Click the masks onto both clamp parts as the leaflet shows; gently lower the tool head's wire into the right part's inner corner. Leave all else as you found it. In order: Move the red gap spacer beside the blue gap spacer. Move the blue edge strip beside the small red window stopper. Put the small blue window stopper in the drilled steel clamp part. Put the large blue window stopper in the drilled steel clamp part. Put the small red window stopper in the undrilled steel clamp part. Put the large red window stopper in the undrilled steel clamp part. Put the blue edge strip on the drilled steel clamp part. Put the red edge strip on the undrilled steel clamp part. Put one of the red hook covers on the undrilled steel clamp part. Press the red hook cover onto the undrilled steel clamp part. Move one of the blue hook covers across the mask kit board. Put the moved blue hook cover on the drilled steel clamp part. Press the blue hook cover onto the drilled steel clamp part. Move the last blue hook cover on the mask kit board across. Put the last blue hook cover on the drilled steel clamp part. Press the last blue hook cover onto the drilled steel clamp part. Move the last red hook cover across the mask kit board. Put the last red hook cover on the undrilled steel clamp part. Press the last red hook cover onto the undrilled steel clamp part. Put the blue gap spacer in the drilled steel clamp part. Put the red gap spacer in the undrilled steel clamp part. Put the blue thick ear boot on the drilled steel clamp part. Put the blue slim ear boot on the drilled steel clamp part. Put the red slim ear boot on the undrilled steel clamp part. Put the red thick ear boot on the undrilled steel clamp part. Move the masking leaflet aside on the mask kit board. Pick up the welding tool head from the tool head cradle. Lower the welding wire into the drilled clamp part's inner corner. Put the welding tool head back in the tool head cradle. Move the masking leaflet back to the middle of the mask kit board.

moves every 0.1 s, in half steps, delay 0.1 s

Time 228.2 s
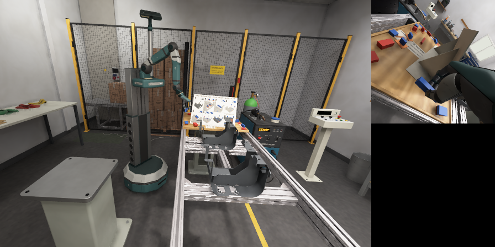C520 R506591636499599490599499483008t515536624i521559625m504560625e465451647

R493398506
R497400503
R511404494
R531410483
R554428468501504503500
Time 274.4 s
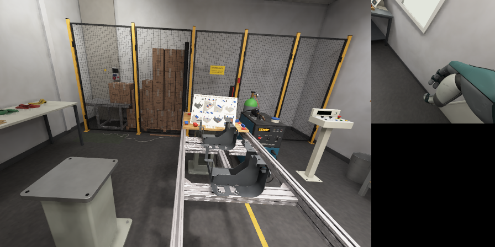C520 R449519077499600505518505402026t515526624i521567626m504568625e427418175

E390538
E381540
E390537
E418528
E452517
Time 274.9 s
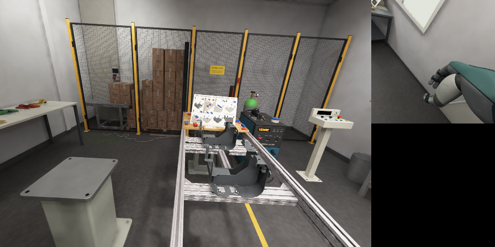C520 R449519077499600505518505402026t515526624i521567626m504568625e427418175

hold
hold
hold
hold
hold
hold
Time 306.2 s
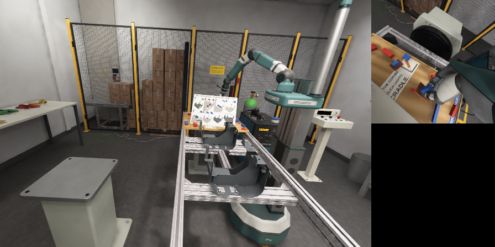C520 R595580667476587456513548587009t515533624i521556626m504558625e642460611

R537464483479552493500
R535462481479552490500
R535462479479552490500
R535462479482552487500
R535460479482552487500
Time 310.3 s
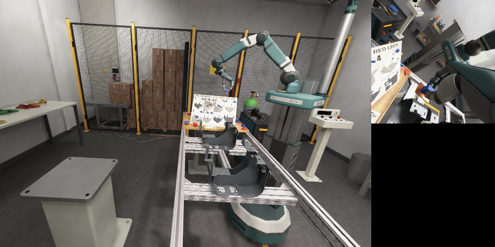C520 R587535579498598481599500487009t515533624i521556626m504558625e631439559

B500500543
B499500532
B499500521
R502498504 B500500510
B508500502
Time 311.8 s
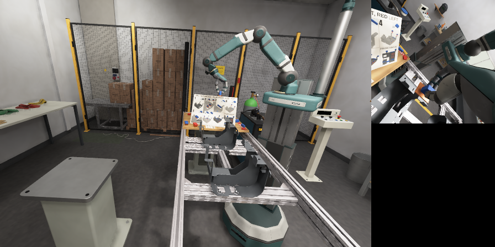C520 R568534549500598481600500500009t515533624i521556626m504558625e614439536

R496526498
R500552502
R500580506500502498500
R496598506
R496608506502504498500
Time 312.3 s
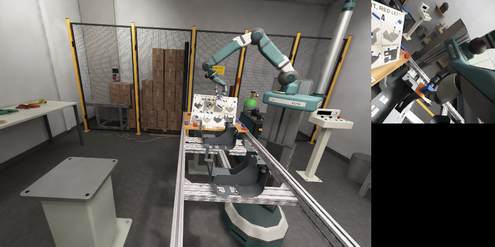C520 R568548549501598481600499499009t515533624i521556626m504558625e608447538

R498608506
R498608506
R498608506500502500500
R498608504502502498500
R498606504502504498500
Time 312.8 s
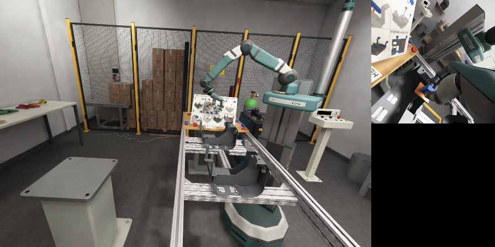C520 R567578551503598481600497497009t515533624i521556626m504558625e596465542

R498606504
R500606504
R502608500
R504606498
R506592494
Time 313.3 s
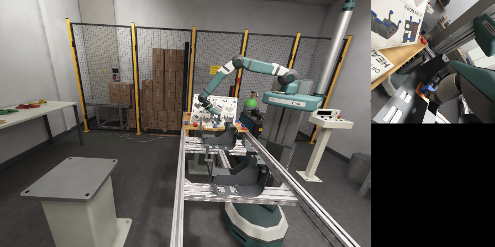C520 R567607552504598482600496495009t515533624i521556626m504558625e589489544

R506576492
R506556492
R504538496500500500500
R502518498
hold
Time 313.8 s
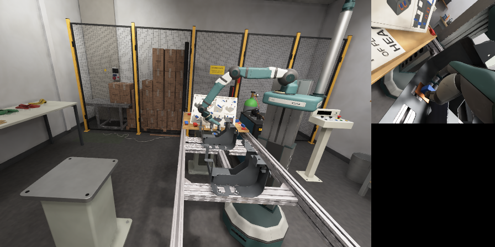C520 R568623550504598482600495496009t515533624i521556626m504558625e588500544

hold
hold
hold
R500500502
R498506502
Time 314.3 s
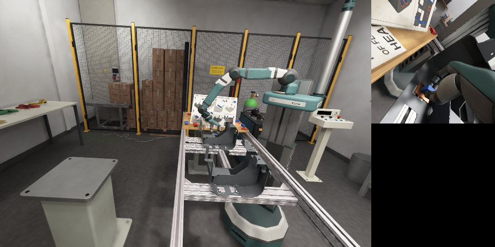C520 R568624550504598482600496495009t515533624i521556626m504558625e588501544

R498510502498500498500
R500510500
R500510500
R500508500
R500506500
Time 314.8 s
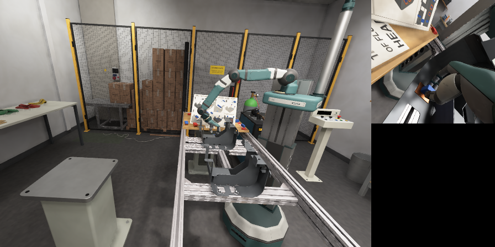C520 R568626551505598482600494496009t515533624i521556626m504558625e588505544

R500504500500500502500
R500504500
R500504500
R500506500
R500508498
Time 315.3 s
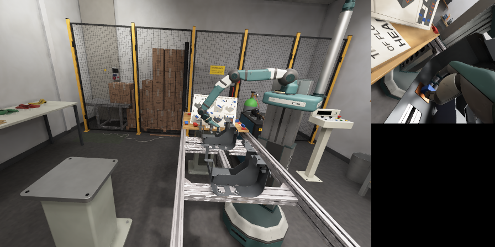C520 R568627551504598482600495496009t515533624i521556626m504558625e588505544

R500500500
R500498500
hold
hold
hold
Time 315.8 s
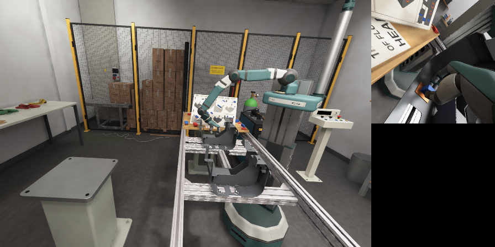C520 R568627551504598482600495496009t515533624i521556626m504558625e588505544

hold
R502500502
R504502504
R506502504
R506502504
hold
R504504502500500498500t504519494m500495498
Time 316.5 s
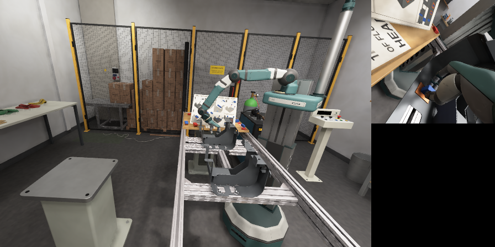C520 R568627551503598481600496496009t514533624i521555625m504557625e588505545

R502506498
R498506496
hold
hold
hold
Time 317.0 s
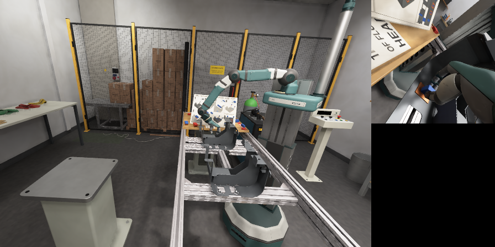C520 R568628551504598482600495496009t515533624i521556625m504557625e588506544

R500498500
R500492500
R500490500
R500488500
hold
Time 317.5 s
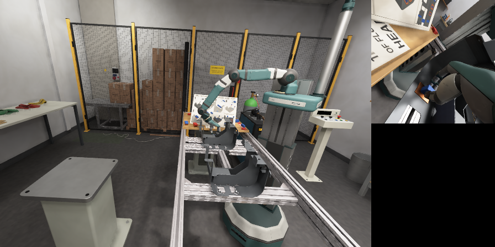C520 R568626551504598481600495496009t515533624i521556625m504557625e588504544

R500496500
hold
hold
R502500498
R502504494500498500500
R502508494
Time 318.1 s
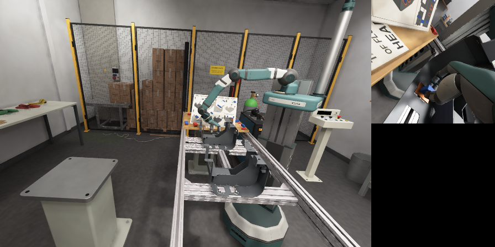C520 R568626551504598481600495496009t515533624i521556625m504557625e588504544

R500508496
R500506500
hold
R502506500
R502510500
R500500500
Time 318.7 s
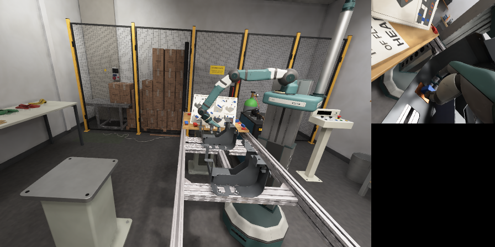C520 R568627550504598481600495496009t515533624i521556625m504557625e588505544

R500498500
hold
hold
hold
hold
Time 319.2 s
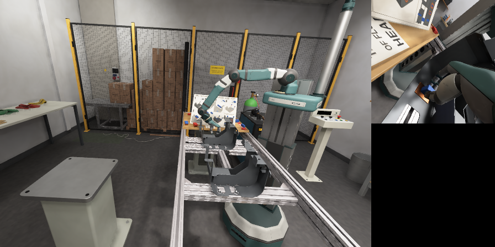C520 R568627550504598481600495496009t515533624i521556625m504557625e588504544

R498502502
R496502504
R496502506
R496502506
R496502502500500500500
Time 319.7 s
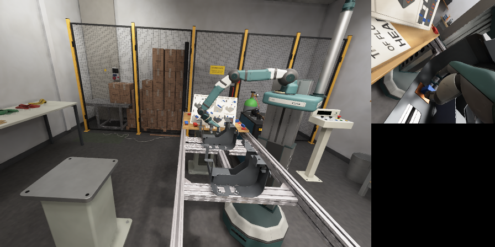C520 R568627551504598481600495496009t515533624i521556626m504557625e588506544

R498502500
R500502498
R502504496
R502504496
hold
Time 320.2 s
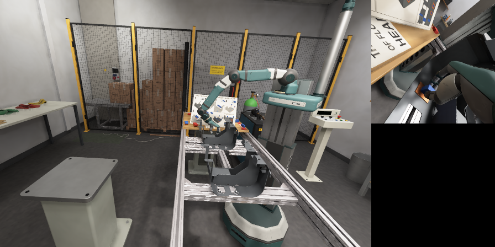C520 R568627551504598481600495496009t515533624i521556626m504557625e588506544

hold
R500500500
hold
hold
hold
R500500500
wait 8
Rt501510497i500493497m500497498
Rt500501500i500499500m500499500
Rt500498500i500502500m500502500
Rt500496500i500504500m500504500
Rt500493500i500510500m500508500
Ri500510500
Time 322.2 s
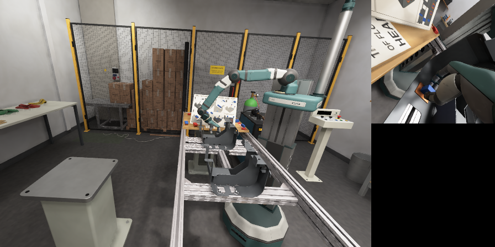C520 R568627551504598481600495496017t515529624i521561626m504562625e588506544

Rt500498500i500506500
Rt500501500
R500488500
R500464498
R498436498498498502500
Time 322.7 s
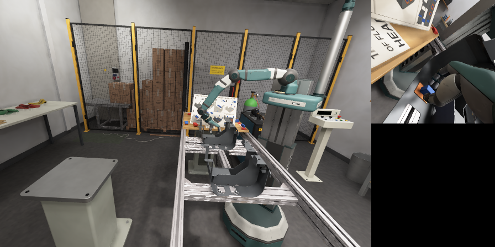C520 R568624551504598481600495496025t515527625i521567626m504566626e588502544

R490408498496492506500
R480406492490482512500
R470430481482468518500
R465456473478458522500
R463466469478454524500
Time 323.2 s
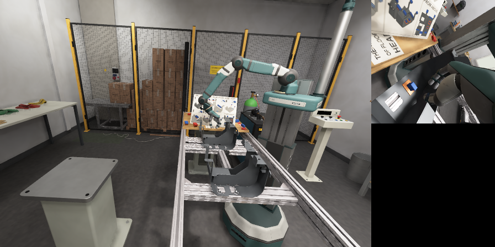C520 R563605548497596472599507514025t515527625i521567626m504566626e589484542

R463468467479454526500
R465468467481454526500
R465470467482452524500
R465470467484452522500
R465470463484450522500
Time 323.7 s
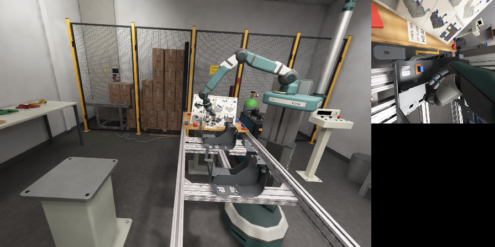C520 R552597538494588452579533551025t515527625i521567626m504566626e591473536

R467470463486450522500
R469470461488450522500
R469470461488448522500
R467470459490448520500
R467470459492448520500
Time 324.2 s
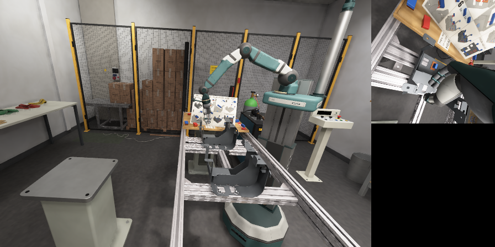C520 R544588526503580441539554575025t515527625i521567626m504566626e594465530

R469470457492448520500
R473470455494448520500
R473470453494448520500
R473470453496446518500
R471468451498446518500
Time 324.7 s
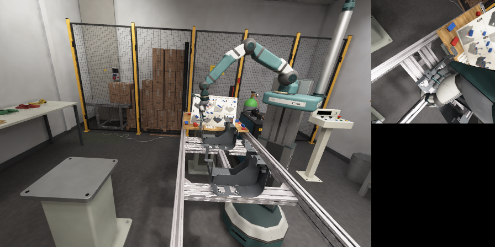C520 R535579513520579442485561577025t515527625i521567626m504566626e597459522

R473470449498448520500
R477470448500448520500
R479468446500448518500
R479470446502446518500
R479470444502446518500
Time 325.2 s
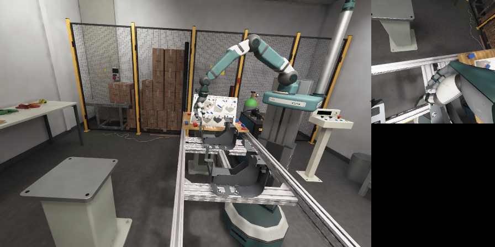C520 R529571499533583455439555558025t515527625i521567626m504566626e600455515

R481470444504448518500
R483470442504448520500
R485468440506448520500
R487468440506448520500
R489470438508448520500
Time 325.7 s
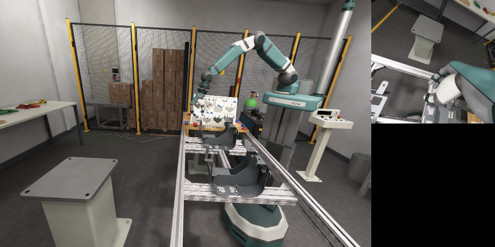C520 R525563485534591477411539522025t515527625i521567626m504566626e603451508

R491470436508448520500
R493470434510448520500
R493470436510450522500
R495470436510450522500
R497470434512450522500
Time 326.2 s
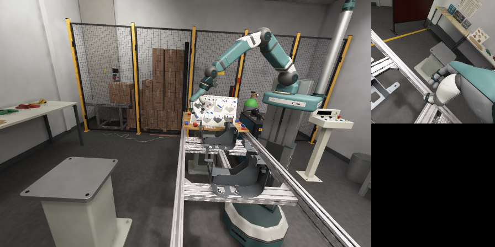C520 R522555469521598500405521479025t515527625i521567626m504566626e607449501

R499470434512450524500
R501470434512452524500
R503472432514452524500
R505472434513452526500
R507472434513452526500
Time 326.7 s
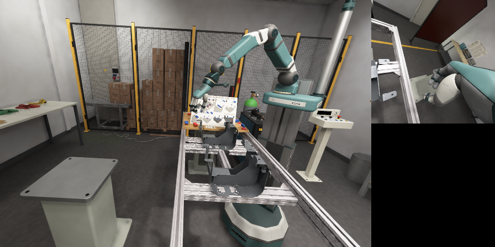C520 R521548454498599515419507442025t515527625i521567626m504566626e611446496

R507472434513454526500
R507476440514460524500
R505480452512468522500
R505486466508478516500
hold
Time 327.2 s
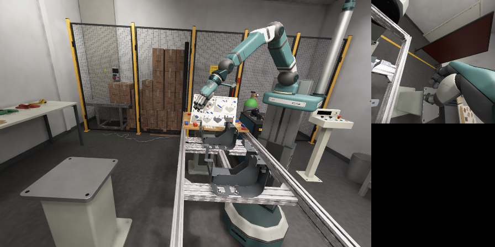C520 R521542439469593521444500417025t515527625i521567626m504566626e615445491

R502498494500498502500
hold
hold
B498500497
B491500488
B481500473
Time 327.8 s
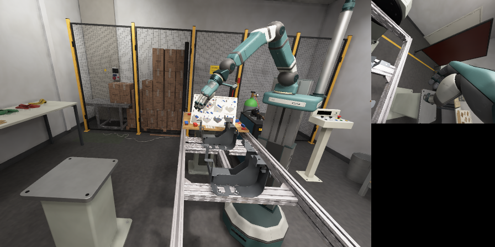C520 R521541439467592521446500416025t515527625i521567626m504566626e616444492

R502498508 B470501458
R502496508 B461502445
B455503436
R502498502 B450503430
B448503428
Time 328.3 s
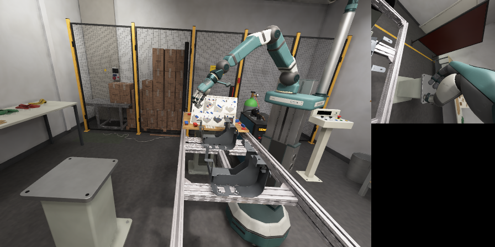C520 R521541483472592527431500428024t515527625i521567626m504566626e626444520

B448503428
B451503431
B455503438
B463502449
B472501462
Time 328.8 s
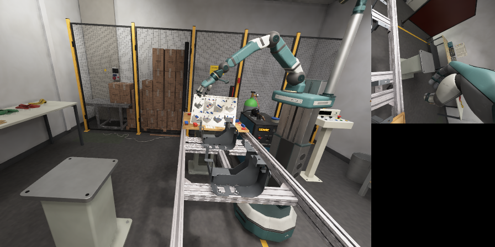C520 R534541537479592533416500446024t515527625i521567626m504566626e641444544

R496502497 B482501476
R495502496 B492501488
R495502496 B501501492
B506501484
R496502502 B510500469
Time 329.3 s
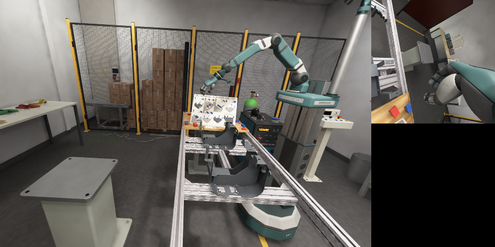C520 R540541555482592535411500454024t515527625i521567626m504566626e648444554

B513500456
R500500504 B516500446
R499502503 B519499437
B522499429
B523499424
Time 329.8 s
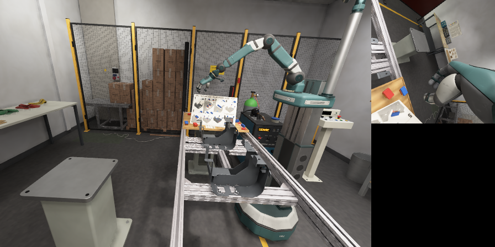C520 R535541584487592537405500469024t515527625i521567626m504566626e642444565

B524499421
R501498501 B524499419
R501498501 B523499421
B522499424
B521499430
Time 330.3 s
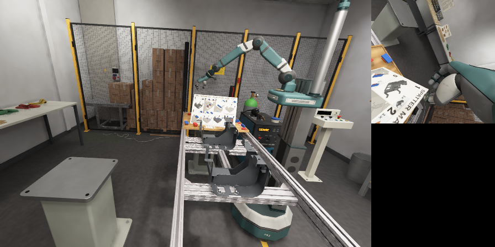C520 R538541639500592539400500499024t515527625i521567626m504566626e634444591

R500500500 B519499438
B516499447
B512499459
R501498498 B508500473
R502498496 B504500487
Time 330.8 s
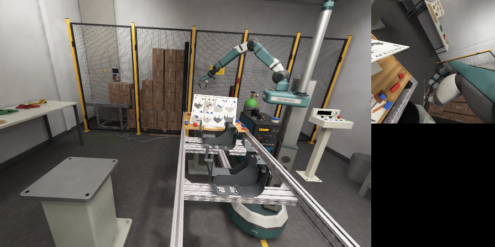C520 R549541673507592538402500518024t515527625i521567626m504566626e634444605

R500498496
hold
hold
hold
R499504502 B500500500
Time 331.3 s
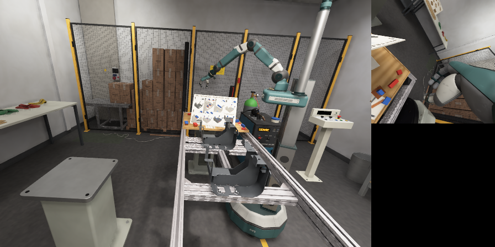C520 R550541674507592538402500519024t515527625i521567626m504566626e634444605

R501524503
R502550505
R501578507
R501598509500502500500
R502606510
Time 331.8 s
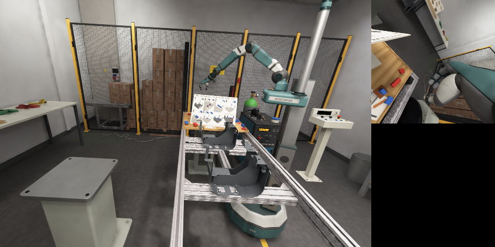C520 R550554676508592538402500520024t515527625i521567626m504566626e629452610

R502606510
R503604508
R502606505
R502606501
R502604496
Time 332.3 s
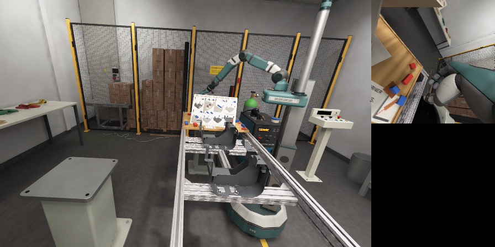C520 R551583678509592538402500521024t515527625i521567626m504566626e622471617

R500590494
R499576491
R499556491
R501538492
R500518496
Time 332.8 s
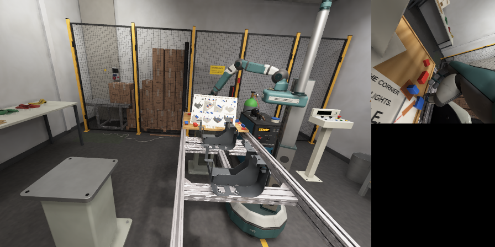C520 R551603676508592538402500521024t515527625i521567626m504566626e618485619

hold
hold
hold
R501514498
R501532498
R501542498
